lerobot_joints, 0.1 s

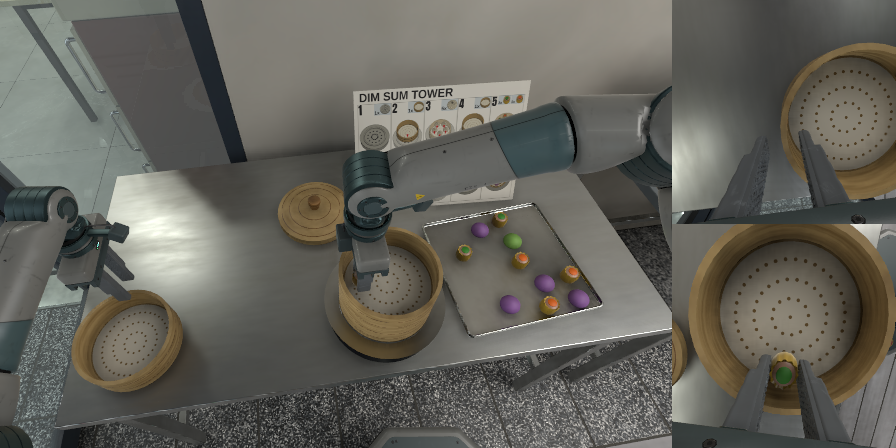R joints 121 -13 -105 89 -57 71 -6, 444 214 171, 0 0 -100, -99 -14 0, 30. L joints 85 87 -78 87 89 -97 -81, 464 700 96, 0 0 -100, -99 -16 0, 34. Torso joints 580. Base. Camera 122 256 802, 57 1 -82, 0 -100 -1
{"right_j1.pos": 121.4, "right_j2.pos": -12.6, "right_j3.pos": -104.7, "right_j4.pos": 89.2, "right_j5.pos": -57.4, "right_j6.pos": 71.3, "right_j7.pos": -5.8, "right_grip.pos": 23, "left_j1.pos": 85.1, "left_j2.pos": 86.6, "left_j3.pos": -78.0, "left_j4.pos": 86.8, "left_j5.pos": 89.2, "left_j6.pos": -97.2, "left_j7.pos": -80.7, "left_grip.pos": 27, "t1.pos": 579.8, "forward.pos": 0.0, "left.pos": 0.0, "turn_left.pos": 0.0}

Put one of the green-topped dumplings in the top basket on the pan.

{"right_j1.pos": 120.0, "right_j2.pos": -12.9, "right_j3.pos": -105.9, "right_j4.pos": 90.0, "right_j5.pos": -58.8, "right_j6.pos": 69.6, "right_j7.pos": -5.0, "right_grip.pos": 35, "left_j1.pos": 85.1, "left_j2.pos": 86.7, "left_j3.pos": -78.0, "left_j4.pos": 86.9, "left_j5.pos": 89.2, "left_j6.pos": -97.2, "left_j7.pos": -80.7, "left_grip.pos": 27, "t1.pos": 579.9, "forward.pos": -0.1, "left.pos": 0.2, "turn_left.pos": 0.0}
